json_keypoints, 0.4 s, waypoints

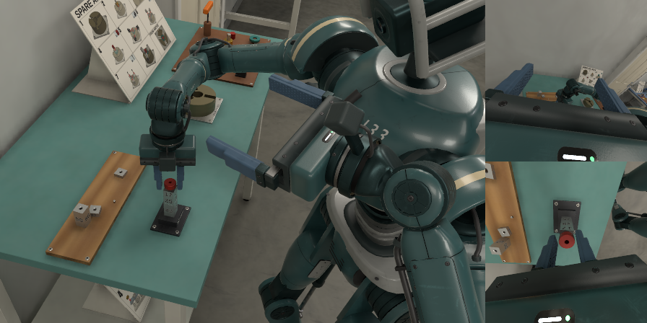R 397 -184 121, -1 0 -100, -97 23 1, 33. L 348 111 522, 57 -82 -7, -79 -57 23, 110. Base. Camera 512 521 852, -27 -68 -68, -95 29 9
{"right": {"points": [397.9, -184.2, 241.5, 422.9, -189.7, 121.3, 371.4, -177.6, 121.7]}, "left": {"points": [279.9, 209.4, 530.3, 296.9, 74.1, 537.0, 399.6, 148.0, 507.0]}, "base": [0.0, 0.0, 0.000]}

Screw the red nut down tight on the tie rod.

{"right": {"points": [397.3, -184.3, 241.4, 420.4, -171.3, 121.4, 373.6, -195.9, 121.4]}, "left": {"points": [280.0, 209.3, 530.4, 297.0, 74.1, 537.0, 399.6, 148.0, 507.0]}}
